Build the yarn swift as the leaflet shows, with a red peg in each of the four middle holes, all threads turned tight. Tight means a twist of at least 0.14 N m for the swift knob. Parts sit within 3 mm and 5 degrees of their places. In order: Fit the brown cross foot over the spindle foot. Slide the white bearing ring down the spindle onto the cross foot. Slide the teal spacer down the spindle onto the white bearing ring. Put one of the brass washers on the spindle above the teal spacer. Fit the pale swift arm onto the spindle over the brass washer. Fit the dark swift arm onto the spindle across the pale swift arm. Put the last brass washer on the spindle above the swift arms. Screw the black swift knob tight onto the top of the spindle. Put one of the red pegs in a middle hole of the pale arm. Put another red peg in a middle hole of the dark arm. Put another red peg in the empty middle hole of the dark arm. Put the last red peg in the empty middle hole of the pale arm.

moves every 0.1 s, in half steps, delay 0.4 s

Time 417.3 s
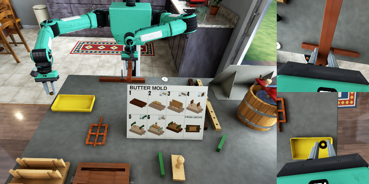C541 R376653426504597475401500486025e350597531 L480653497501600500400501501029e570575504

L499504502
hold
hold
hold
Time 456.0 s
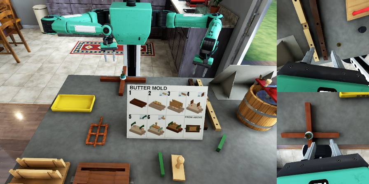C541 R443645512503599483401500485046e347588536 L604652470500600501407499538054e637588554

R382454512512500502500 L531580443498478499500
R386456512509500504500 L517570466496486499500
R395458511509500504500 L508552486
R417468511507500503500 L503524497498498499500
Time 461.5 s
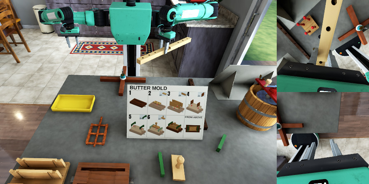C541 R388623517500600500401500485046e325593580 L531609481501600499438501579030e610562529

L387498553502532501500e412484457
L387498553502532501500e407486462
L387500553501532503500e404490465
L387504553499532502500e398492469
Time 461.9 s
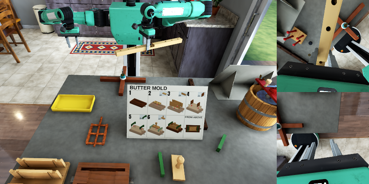C541 R388623517500600500401500485046e325593580 L506609492501600499460501591030e594558520

L395518549500530500500e399500472
L403540546500528500500e404514471
L424572537499522502500e421532472
L449598527499514502500e442546473
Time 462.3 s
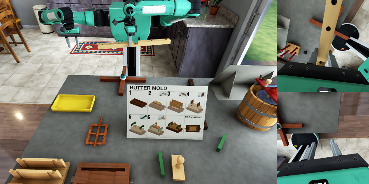C541 R388623517500600500401500485046e325593580 L480610503500600499484501599030e573555512

L477612515502508501500e463556475
L495618507e477560476
L501616503e485560479
L503606503e488556482
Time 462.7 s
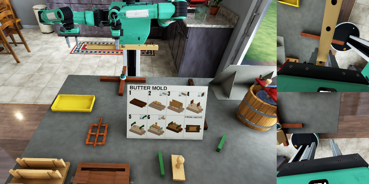C541 R388623517500600500401500485046e325593580 L463625511500600499500501600030e555561506

L503584503e488546487
L504554501498500499500e490530492
L504524501e495518496
Le498504499
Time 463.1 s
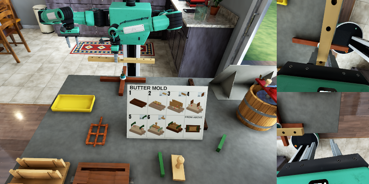C541 R388623517500600500401500485046e325593580 L461651511500600500502500600030e551573502

hold
hold
hold
hold
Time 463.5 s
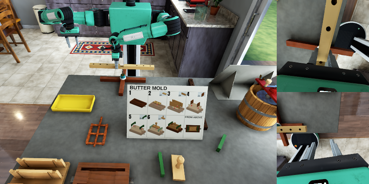C541 R388623517500600500401500485046e325593580 L462659511500600499502501600030e550578501

L504498501
hold
L504498501
hold
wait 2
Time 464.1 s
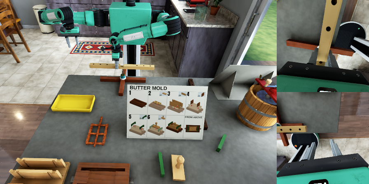C541 R388623517500600500401500485046e325593580 L462659511500600499502501600030e550577501

L506498502
L508502501500502500500
L506506500
L504508501
L501508503
L501508503
L503508503
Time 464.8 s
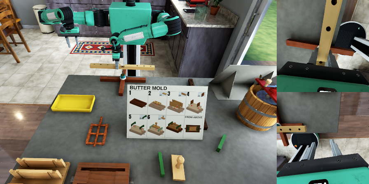C541 R388623517500600500401500485046e325593580 L463660511500600500503500600030e551578501

L504506501
L502506501
L501508503
L501508503
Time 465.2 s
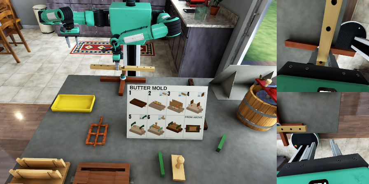C541 R388623517500600500401500485046e325593580 L463662511500600500503500600030e551580500

L503508503
L503508503
L503510503
L504496501
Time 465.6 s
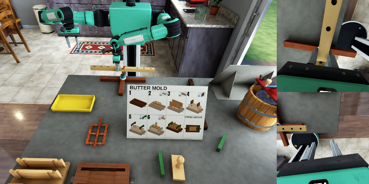C541 R388623517500600500401500485046e325593580 L463665511500600500503500600030e550581500

hold
hold
hold
hold
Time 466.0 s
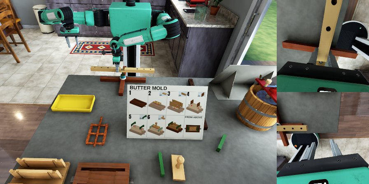C541 R388623517500600500401500485046e325593580 L463667511500600500503500600030e550582500

hold
L501500503
L503504503
L503506503
L503506503
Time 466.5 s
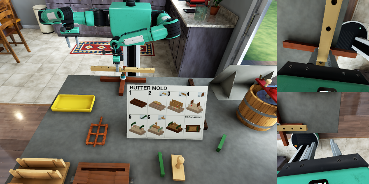C541 R388623517500600500401500485046e325593580 L463665511500600500503500600030e551582500

L503508503
L503508503
L503508503
L504508501
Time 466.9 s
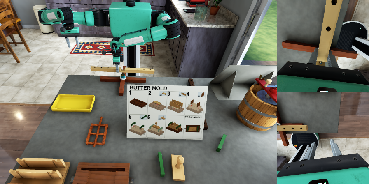C541 R388623517500600500401500485046e325593580 L463667511500600500503500600030e550583500

L504506501
L503506503
L503508503
L501508503
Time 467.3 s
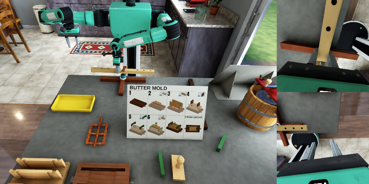C541 R388623517500600500401500485046e325593580 L463669511500600499503501600030e550584500

L502508501
L501506503
L503506503
L503506503
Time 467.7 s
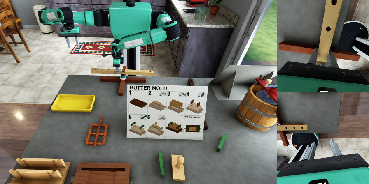C541 R388623517500600500401500485046e325593580 L463671511500600500503500600030e550585499

L503506503
hold
hold
L503502503502500501518
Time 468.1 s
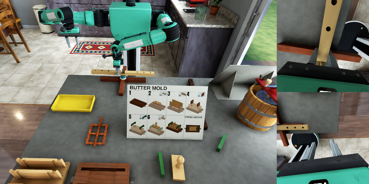C541 R388623517500600500401500485046e325593580 L463673511500600499503501600030e549586499

L503498503
L501480503
L502454501e505474504
L508426497499498502500e516454508
L520408493499494502500
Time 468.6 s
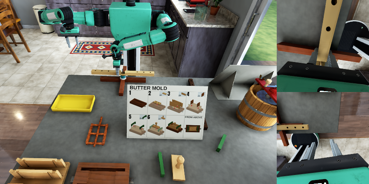C541 R388623517500600500401500485046e325593580 L463673511501600500503500600044e549587499

L549416478500484500500
L580438465500474500500
L602462454500470500500e601478522
L607484451500468500500e599490526
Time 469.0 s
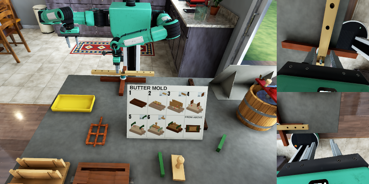C541 R388623517500600500401500485046e325593580 L464661510500600500501500600048e554578501

L609496450501466498500e598500529
L609500450501466498500e595506532
L609500450500466500500e591506537
L609500450500466500500e585510540
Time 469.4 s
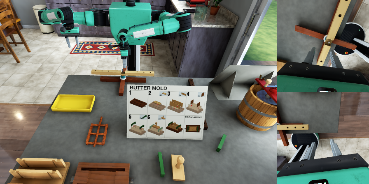C541 R388623517500600500401500485046e325593580 L482650502500600499482501598048e575572506

L609500450501466498500e577512540
L609500450501466498508e570510542
L610500448500466500500e566508545
L611500451500466500500
